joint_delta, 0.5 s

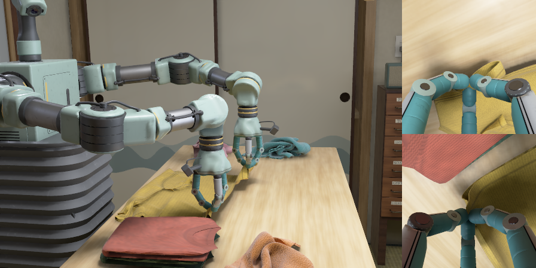R joints 82 26 -85 80 -133 110 78, 574 -141 868, 0 0 -100, -50 87 0, 0, tips 0 -9 143, 7 4 143, -7 3 143. L joints 97 20 -109 61 -104 94 -72, 632 170 895, 0 0 -100, 13 -99 0, 2, tips 0 9 144, 8 -4 143, -8 -4 143. Torso joints 325. Base. Camera 784 -1279 1290, -20 96 -20, 98 20 -3

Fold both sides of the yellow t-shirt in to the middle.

R506507501520502509508509t500515491i479488484m520490484 L521521502554496510553508t500484490i478512484m521512485 B500500500
